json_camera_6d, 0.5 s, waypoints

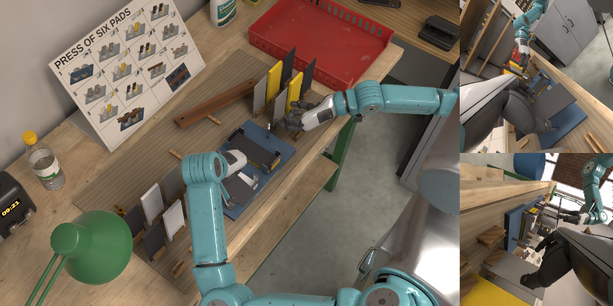R 154 -109 1396, -71 -24 66, -62 65 -43, 39, tips 15 10 125, 15 83 125, 6 43 74. L -2 65 1249, -12 47 88, -62 65 -43, 33, tips 15 -13 124, 16 -79 125, 7 -43 67. Base. Camera 2107, 0 -55 -83
{"right": {"position": [0.154, -0.109, 1.396], "rotation": [0.330, 0.719, 0.612, -0.624, 0.653, -0.430], "gripper": 0.039, "thumb": [0.015, 0.010, 0.125], "index": [0.015, 0.083, 0.125], "middle": [0.006, 0.043, 0.074]}, "left": {"position": [-0.002, 0.065, 1.249], "rotation": [0.774, 0.595, -0.217, -0.623, 0.653, -0.431], "gripper": 0.033, "thumb": [0.015, -0.013, 0.124], "index": [0.016, -0.079, 0.125], "middle": [0.007, -0.043, 0.067]}, "base": [0.000, 0.000, 0.000]}

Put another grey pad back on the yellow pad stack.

{"right": {"position": [0.163, -0.105, 1.418], "rotation": [0.141, 0.638, 0.757, -0.623, 0.651, -0.434], "gripper": 0.039, "thumb": [0.015, 0.010, 0.125], "index": [0.015, 0.084, 0.125], "middle": [0.006, 0.044, 0.074]}, "left": {"position": [0.001, 0.033, 1.321], "rotation": [0.779, 0.444, -0.442, -0.617, 0.665, -0.420], "gripper": 0.018, "thumb": [0.015, -0.018, 0.124], "index": [0.015, -0.075, 0.125], "middle": [0.006, -0.043, 0.067]}, "base": [0.000, 0.000, 0.000]}
